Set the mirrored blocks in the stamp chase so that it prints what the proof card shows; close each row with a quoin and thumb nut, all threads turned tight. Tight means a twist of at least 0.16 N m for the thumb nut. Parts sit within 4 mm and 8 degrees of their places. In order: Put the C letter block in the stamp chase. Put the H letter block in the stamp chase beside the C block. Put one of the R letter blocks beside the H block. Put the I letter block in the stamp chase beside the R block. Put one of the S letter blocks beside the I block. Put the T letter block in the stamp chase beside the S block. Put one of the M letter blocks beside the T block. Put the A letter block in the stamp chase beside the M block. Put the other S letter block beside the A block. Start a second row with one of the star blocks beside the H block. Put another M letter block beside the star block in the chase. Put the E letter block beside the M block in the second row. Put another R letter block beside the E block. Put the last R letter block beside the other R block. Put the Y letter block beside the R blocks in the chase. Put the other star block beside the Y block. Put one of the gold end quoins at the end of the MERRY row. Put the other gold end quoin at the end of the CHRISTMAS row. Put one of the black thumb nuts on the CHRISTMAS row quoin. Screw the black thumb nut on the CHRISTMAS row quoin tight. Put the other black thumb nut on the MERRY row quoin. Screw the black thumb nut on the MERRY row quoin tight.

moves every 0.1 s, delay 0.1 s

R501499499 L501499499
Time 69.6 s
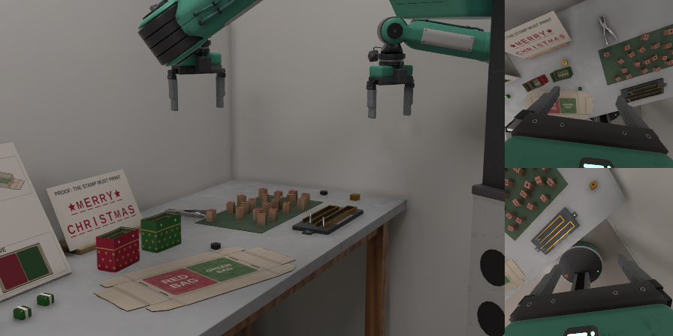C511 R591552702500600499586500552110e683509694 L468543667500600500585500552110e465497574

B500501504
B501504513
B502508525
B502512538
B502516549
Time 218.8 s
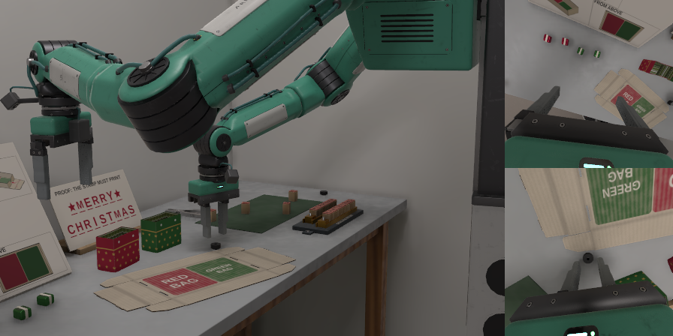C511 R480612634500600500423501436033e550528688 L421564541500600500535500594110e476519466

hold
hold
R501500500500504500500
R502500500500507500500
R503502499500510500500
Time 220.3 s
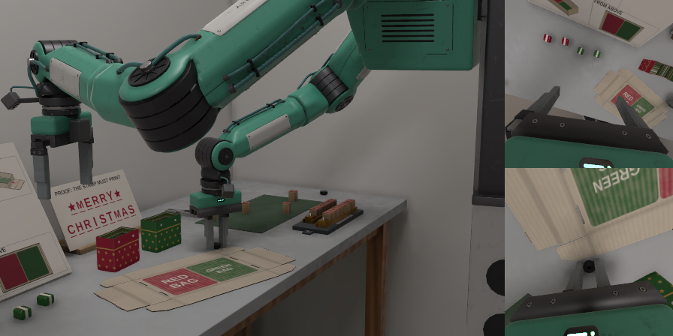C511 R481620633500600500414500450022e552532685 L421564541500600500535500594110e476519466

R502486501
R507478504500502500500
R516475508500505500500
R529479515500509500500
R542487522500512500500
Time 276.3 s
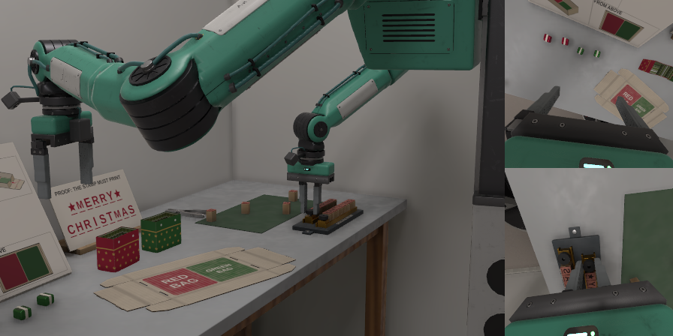C511 R538611679500600500415500553023e609506714 L421564541500600500535500594110e476519466

R500502500499525500510
R500503499500502500504
R499502496500481500500
R499500495500466500500
R501499496500459500500
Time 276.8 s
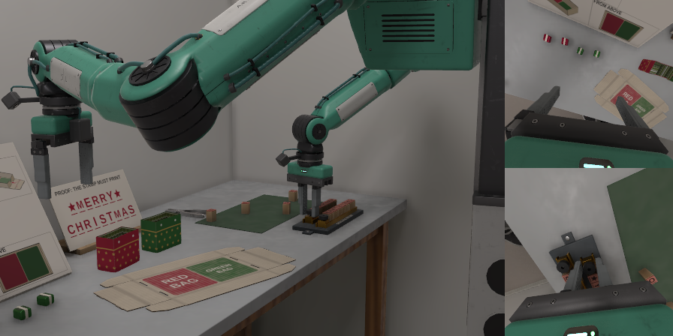C511 R538612678500600500421500561027e609508712 L421564541500600500535500594110e476519466

R503499497500456500500
R504499498500456500500
R503499499500462500500
R502499500500472500491
R501499500500498500500
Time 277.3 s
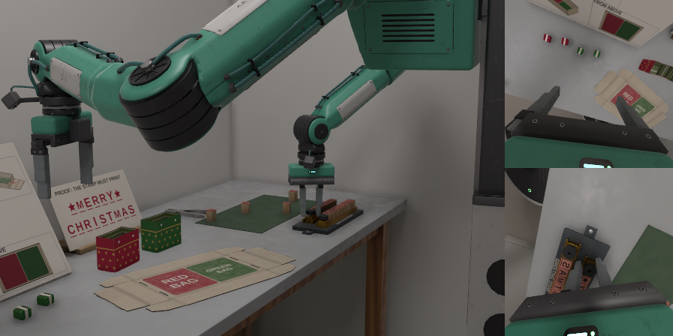C511 R538612677500600500400500491027e607505714 L421564541500600500535500594110e476519466

R499499500500526501500
R497499500500545501500
R497499501500555500494
R497499502500559500500
R497499502500558501500e504508495
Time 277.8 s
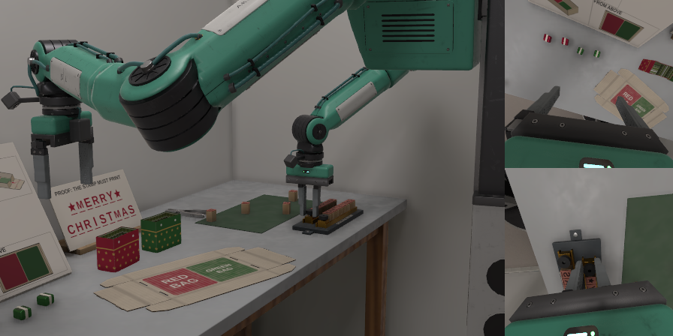C511 R537612677500600500415500552023e608507713 L421564541500600500535500594110e476519466

R498499503500550500500
R499499502500538500510
R500499500501508500505
R502499498500477500500
R503499497500455500500
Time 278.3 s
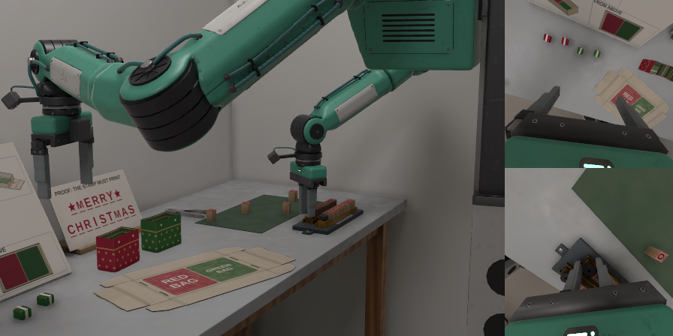C511 R537612678500600500454500589028e610510711 L421564541500600500535500594110e476519466

R504500496500445500500
R504499497500441500500
R504499498500442500500
R504499498500449500500
R504499499500462500490
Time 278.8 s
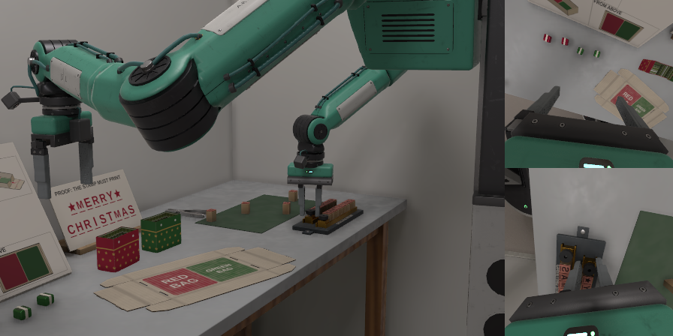C511 R538612677500600500400500509028e607506714 L421564541500600500535500594110e476519466

R501499500500493500500
R499500500500523500500
R498500500500544500500
R497500501500555500495
R497500502500559500500e503508495
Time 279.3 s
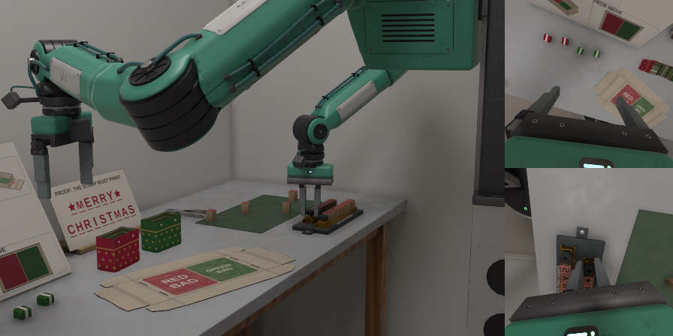C511 R538612677500600500405500532022e607506713 L421564541500600500535500594110e476519466

R498499502500558500500
R498499503500551500500
R499499502500541501500
R500499501500523501500
R500499500500508500500
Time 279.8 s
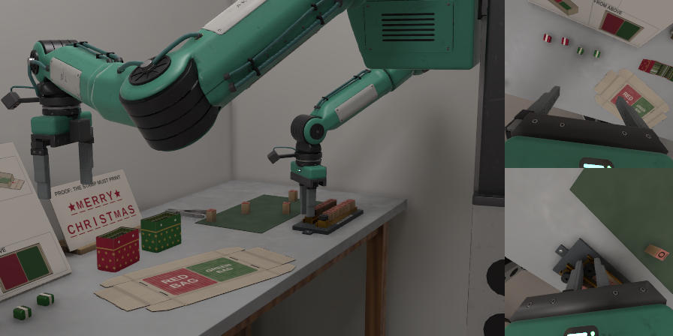C511 R536612679500600500466500594022e610510711 L421564541500600500535500594110e476518466

hold
hold
R501499499500484500510
R502499498500467500505
R503499497500453500500
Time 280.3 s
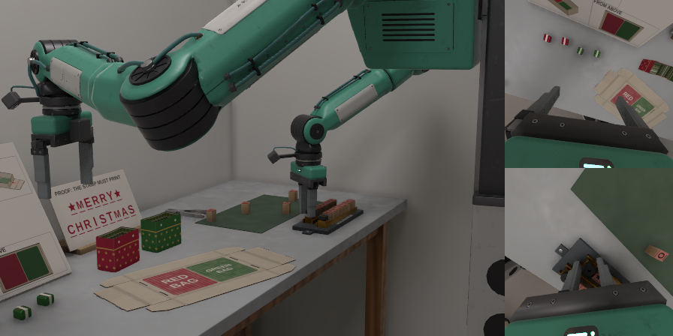C511 R537612679500600500454500589032e610510711 L421564541500600500535500594110e476518466

R504500496500445500500
R504499497501441500500
R504499498501442500500
R504499498500449500500
R504499499500463500491
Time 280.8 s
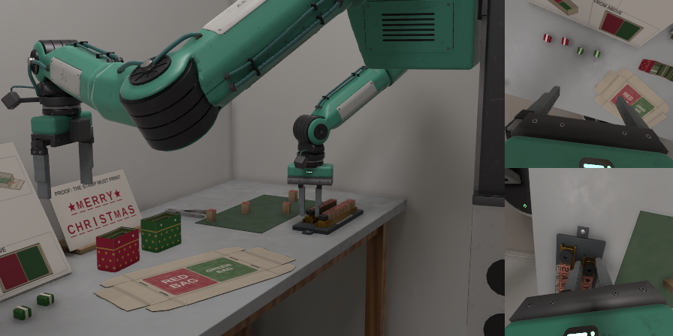C511 R538612677500600500400500509027e607506714 L421564541500600500535500594110e476518466

R501499500500493500500
R499499500500523500500
R498499500500544500500
R497499501500555500495
R497499502500559500500
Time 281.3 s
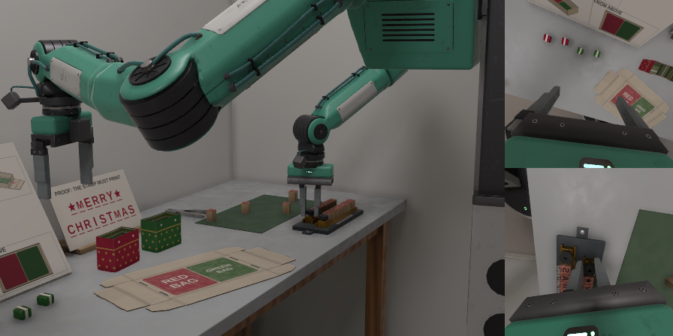C511 R538612677500600500405500532022e607506713 L421564541500600500535500594110e476518466

R497499502500558500500e503508496
R498499503500551501500
R499499502500538501510
R500499501500508500505
R502499498500477500500
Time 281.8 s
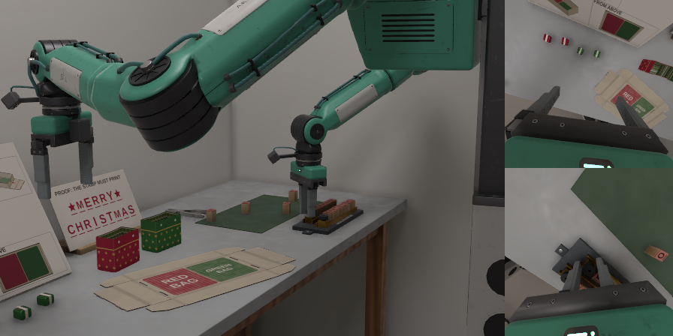C511 R536612679500600500462500593030e610510711 L421564541500600500535500594110e476519466

R502499497500455500500
R504500496500445500500
R504499497500441500500
R505499498501442500500
R504499498500449500500
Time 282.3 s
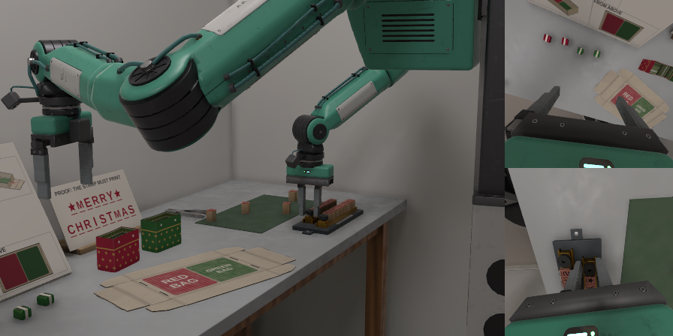C511 R538612678500600500404500529027e608507713 L421564541500600500535500594110e476519466

R503499499500462500491
R501499500500493500500
R499499500500523500500
R498499500500545500500
R497499501500555500494
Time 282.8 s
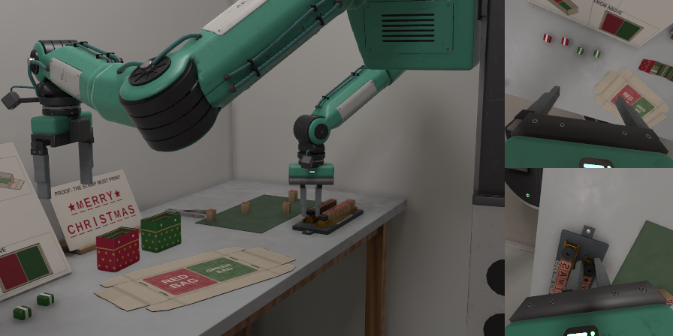C511 R538612677500600500401500512023e607505714 L421564541500600500535500594110e476519466

R497499502500559500500
R497499502500558501500
R498499503500551501500e503506496
R499499502500538500510
R500499500500507500504
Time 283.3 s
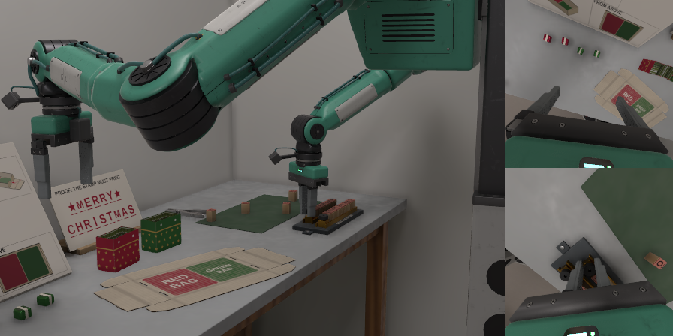C511 R537612678500600500456500590023e610510711 L421564541500600500535500594110e476519466

R501499498500477501500
R503499497500456501500
R504500496500445500500
R504499497501441500500
R504499498501442500500
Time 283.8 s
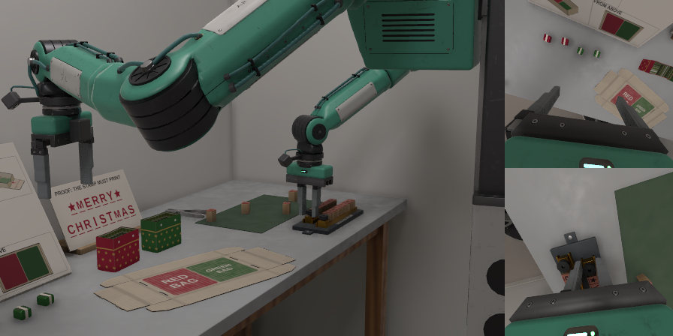C511 R537612678500600500413500549027e608508713 L421564541500600500535500594110e476519466

R504499499500449500500
R504499499500462500491
R501499499500492500500
R499499499500523500500
R498499499500545500500
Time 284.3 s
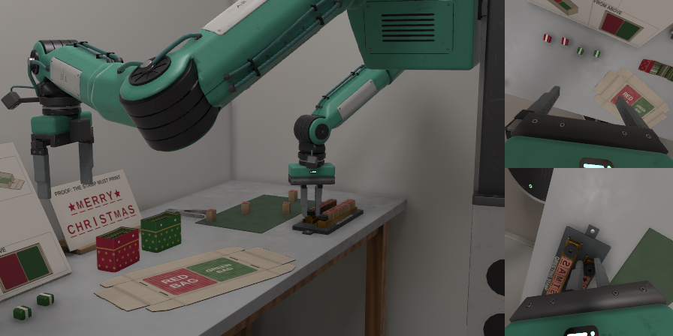C511 R538612677500600500400500496021e606505714 L421564541500600500535500594110e476519466

R497499500500555500496
R497499501500559500500
R497499502500558501500
R498499502500551501500e503506496
R499499502500540500500
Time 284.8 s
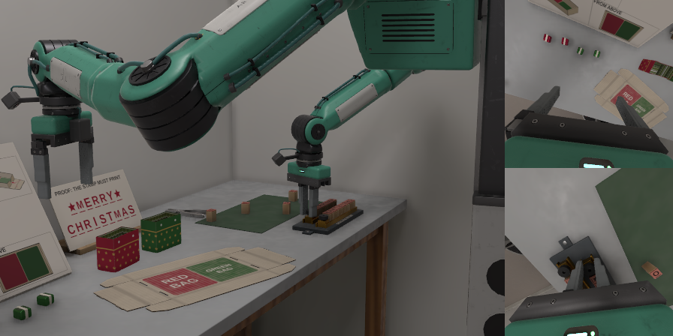C511 R537612678500600500443500582021e610509712 L421564541500600500535500594110e476519466

R499499501500523500500
R500499500500508501500
R500499500
hold
R500499500500497500510
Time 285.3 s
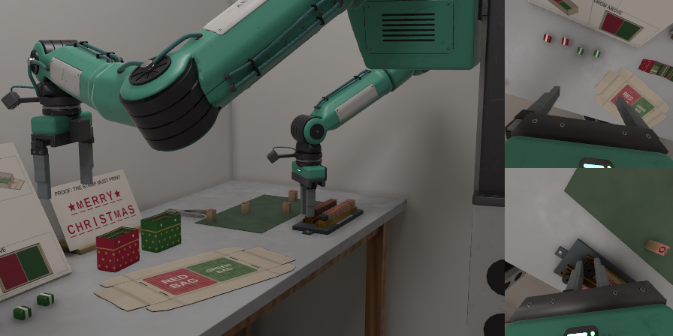C511 R537612679500600500469500595021e610510711 L421564541500600500535500594110e476519466

R501499499500484500506
R502499497500469500500
R503499496500454500500
R504499496500445500500
R504499497500441500500
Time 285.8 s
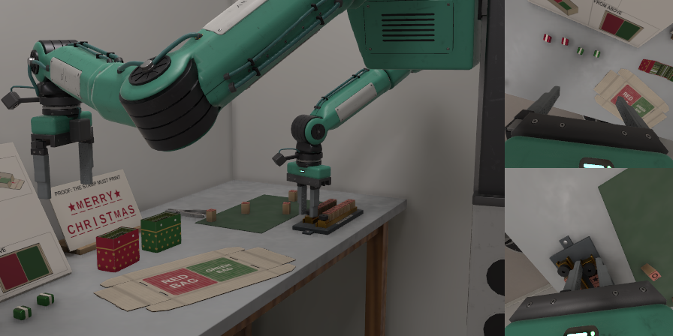C511 R537612678500600500425500567027e609509712 L421564541500600500535500594110e476519466

R504499498500442500500
R504500499500450500500
R504500500500463500490
R501499500500492500500
R499499499500523500500
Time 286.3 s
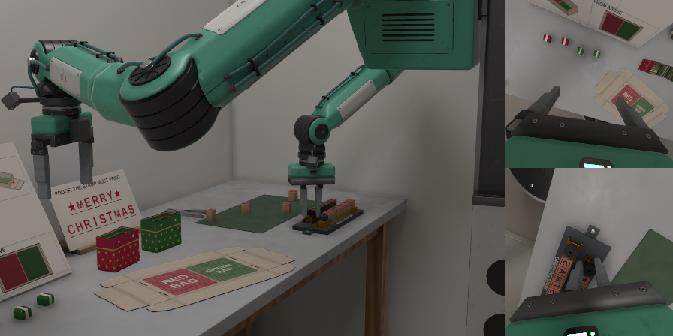C511 R539612677500600500401500488023e606505714 L421564541500600500535500594110e476519466

R498499500500545500500
R497499501500555500494
R497499501500558500500
R497499502500558501500
R498499502500551501500
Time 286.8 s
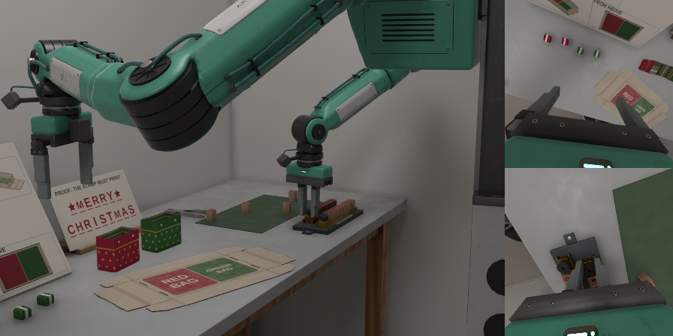C511 R537613678500600500428500569023e609508712 L421564541500600500535500594110e476519466

R499498502500538500510e502504498
R500498500500507500505
R501499498500477500500
R503500497500455500500
R504499497500445500500
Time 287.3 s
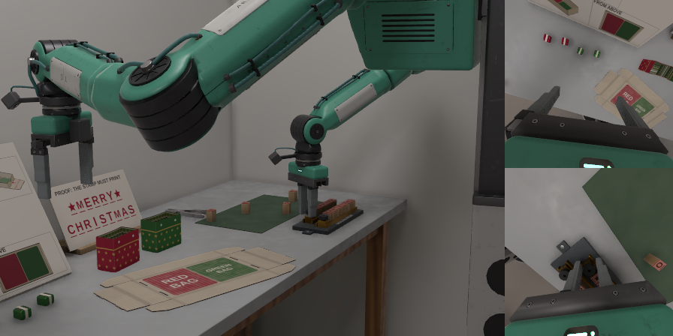C511 R537612678500600500441501581028e609509712 L421564541500600500535500594110e476519466

R504499497501441500500
R504499497501442500500
R504499498500449500500
R504499499500462500490
R502499500500493500500
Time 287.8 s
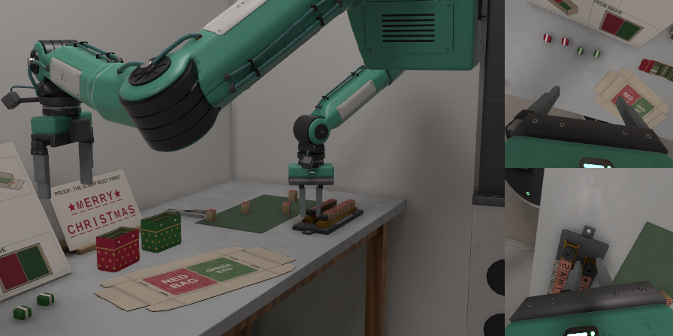C511 R538612677500600500400500494027e606505714 L421564541500600500535500594110e476519466

R499499500500523500500
R498499500500544500500
R497499501500555501495
R497499502500559501500
R498499503500558501500e504506496
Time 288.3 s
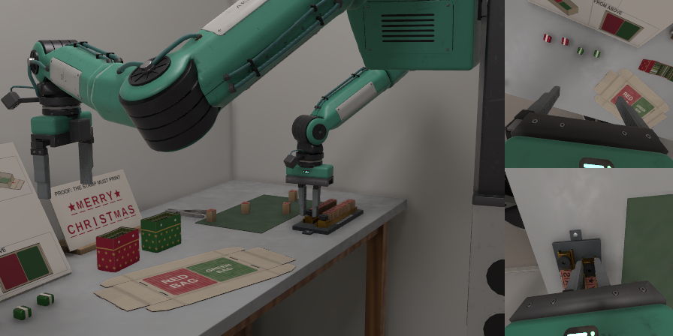C511 R537612677500600500414500552022e608507713 L421564541500600500535500594110e476519466

R499499503500551501500
R499499502500538501510
R501499500500508500505
R502499498500477500500
R502499497500455500500
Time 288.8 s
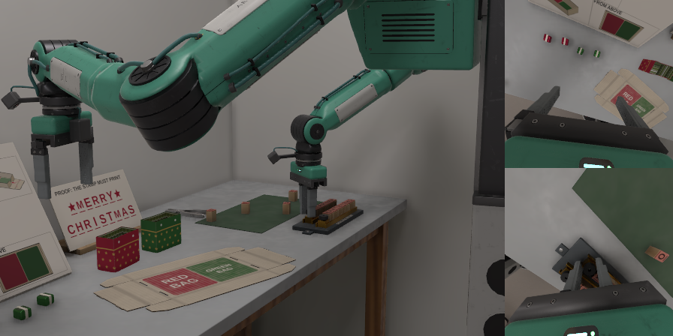C511 R537612678500600500455500589027e610510711 L421564541500600500535500594110e476519466

R503499497500445500500
R504499497501441500500
R504499498501442500500
R504499498500449500500
R503499499500462500491
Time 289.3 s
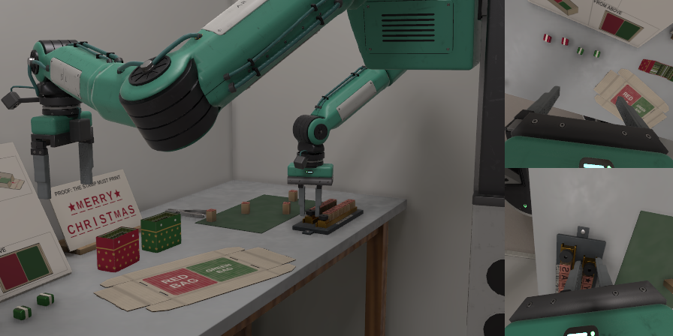C511 R538612677500600500400500509027e607506714 L421564541500600500535500594110e476519466

R501500499500492500500
R499499500500523500500
R497499500500545501500
R497499501500556501495
R497499502500559501500
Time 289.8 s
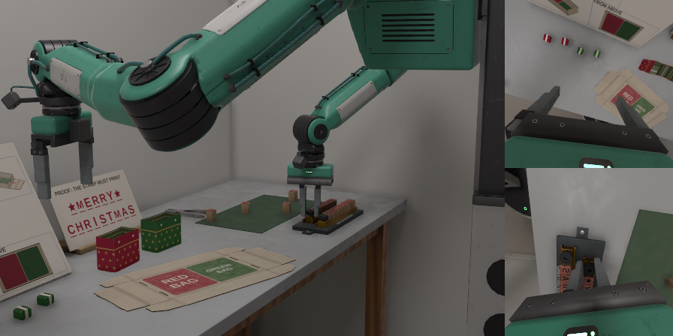C511 R538612677500600500405500532022e607506714 L421564541500600500535500594110e476519466

R497499503500558501500
R498499503500551501500e503506496
R499499503500540501500
R500499502500523500500
R501499501500508500500
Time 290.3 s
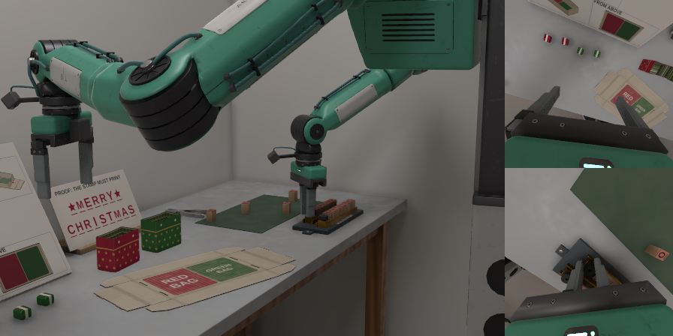C511 R536612678500600500466500594022e610510711 L421564541500600500535500594110e476519466

R501499500
hold
R501499500500497500510
R501499499500484500505
R502499498500468500500
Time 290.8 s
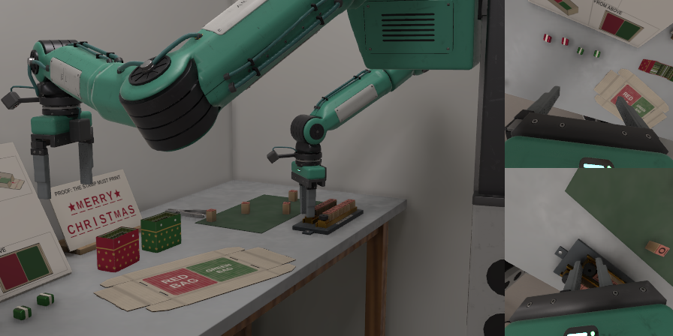C511 R536612679500600500465500594032e610510711 L421564541500600500535500594110e476519466

R502499496500454500500
R503499496500445500500
R504499497500441500500
R505499498501442500500
R504499498501450500500
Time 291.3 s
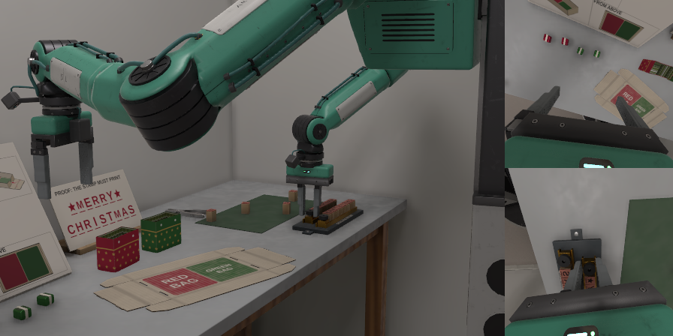C511 R538612677500600500404500529027e608507713 L421564541500600500535500594110e476519466

R504499499500462500491
R502499500500492500500
R499499500500523500500
R497499501500545500500
R497499501500556500494
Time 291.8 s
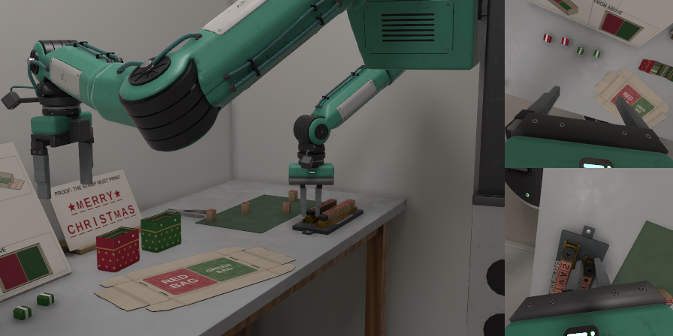C511 R538612677500600500401500511023e607505714 L421564541500600500535500594110e476519466

R497499502500559501500
R498499503500558501500
R499499503500551500500e503507496
R500499502500538500510
R501499501500507501504
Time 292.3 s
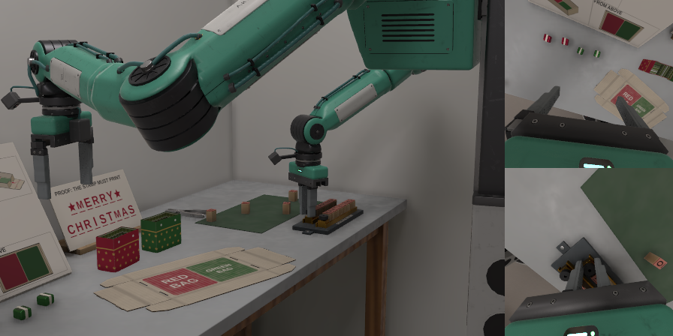C511 R536612678500600500456500590023e610510711 L421564541500600500535500594110e476519466

R502499499500477500500
R503499498500455500500
R504499497501444500500
R504499497501440500500
R504499497500441500500
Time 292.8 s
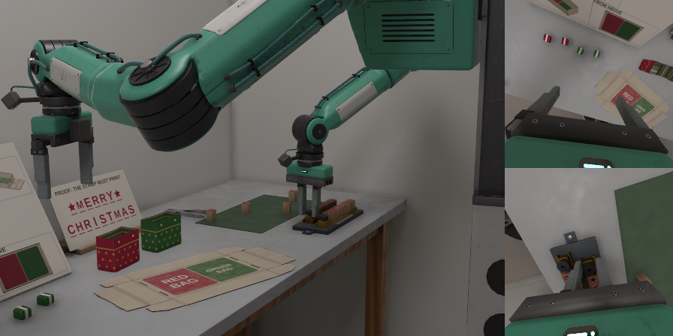C511 R538612678500600500413500549027e608508713 L421564541500600500535500594110e476519466

R504499498500450500500
R503500499500463500491
R501500500500492500500
R499499500500523500500
R498499500500545500500
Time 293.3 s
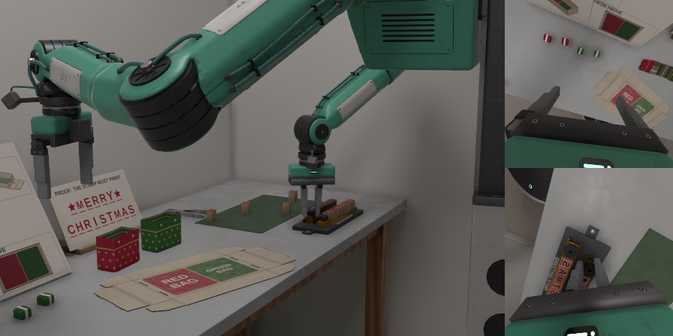C511 R538612677500600500400500496021e606505714 L421564541500600500535500594110e476519466

R497499501500555500500
R497499502500559500496e503507496
R498499503500558500500
R498499503500551500500
R499499502500538501510
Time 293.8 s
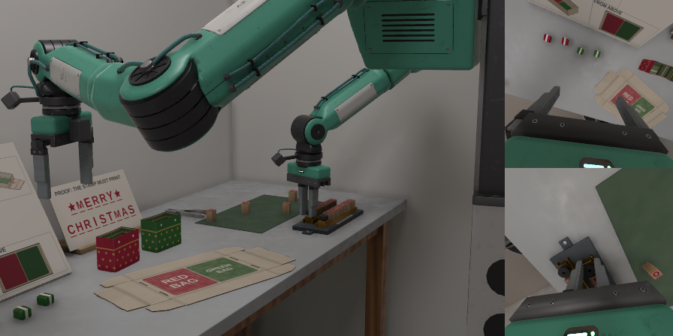C511 R537612678500600500443500582021e609509712 L421564541500600500535500594110e476519466

R501499500500507501506
R502499498500477500500
R502499497500456500500
R503499496500445500500
R504499497500441499500
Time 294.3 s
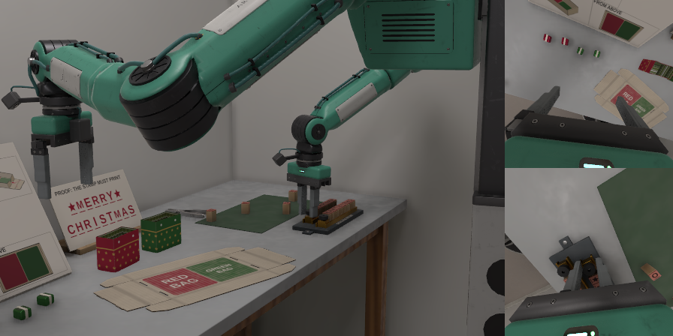C511 R537612678499600500426500567027e609508712 L421564541500600500535500594110e476519466

R504499498501442500500
R504499498500449500500
R504499499500462500490
R502499500500492500500
R499499500500523500500
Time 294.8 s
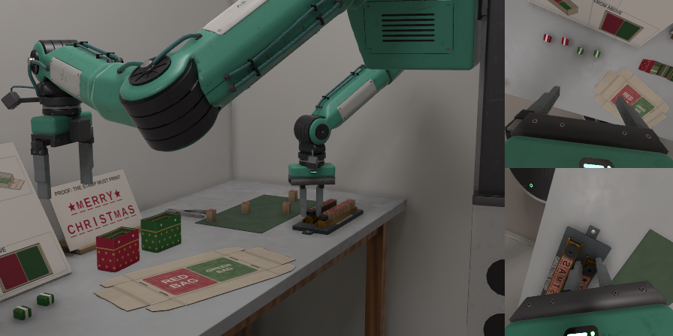C511 R539612677500600500401500487027e606505714 L421564541500600500535500594110e476519466

R497499500500545500500
R497499500500555500500
R497499501500558500500
R497500502500558501500
R498500502500551501500
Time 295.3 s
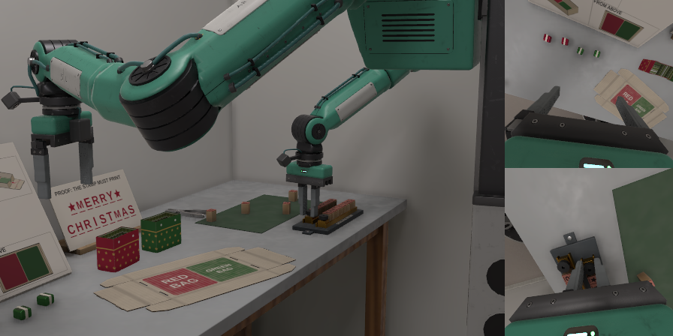C511 R537612678500600500428500569021e609508712 L421564541500600500535500594110e476519466

R499500502500540500500e502505497
R499500501500523500500
hold
R500499500
hold
